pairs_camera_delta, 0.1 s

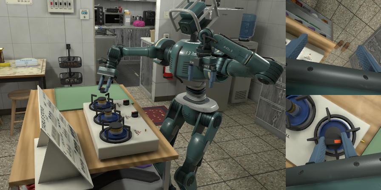R -220 -33 1394, -27 95 -13, -89 -20 40, 34. L 263 -62 1151, -4 94 35, 62 29 -73, 110. Base. Camera 632, 4 -94 -35

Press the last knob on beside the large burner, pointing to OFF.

R: position x=+40 y=+14 z=-47 rotation rx=+0.4 ry=-8.8 rz=-3.3 grip=-9 | L: position x=+0 y=+0 z=+0 rotation rx=+0.0 ry=+0.0 rz=+0.0 | base forward=+0 left=+0 turn_left=+0.0
